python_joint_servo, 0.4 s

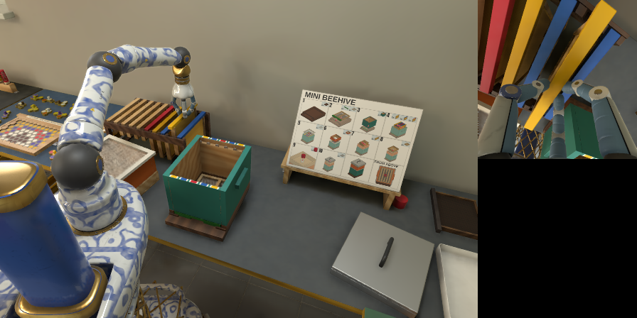R joints -6 65 -54 61 52 76 71, 641 -169 216, 2 5 -100, -38 -92 -5, 19, tips 0 -22 146, 12 9 144, -12 10 145. Torso joints 584. Base. Camera -522 -382 884, 78 -2 -62, -2 -100 0
arm.servo_j([-0.107, 1.133, -0.941, 1.057, 0.910, 1.330, 1.240])
arm.gripper.move(0.019)
arm.move_thumb(0.000, -0.022, 0.146)
arm.move_index(0.012, 0.009, 0.144)
arm.move_middle(-0.012, 0.010, 0.145)
torso.move(0.584)
base.move(0.000, 0.000, 0.000)

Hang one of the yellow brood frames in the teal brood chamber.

arm.servo_j([-0.064, 1.020, -0.964, 0.898, 0.829, 1.534, 1.324])
arm.gripper.move(0.004)
arm.move_thumb(0.000, -0.012, 0.143)
arm.move_index(0.007, 0.004, 0.141)
arm.move_middle(-0.006, 0.004, 0.141)
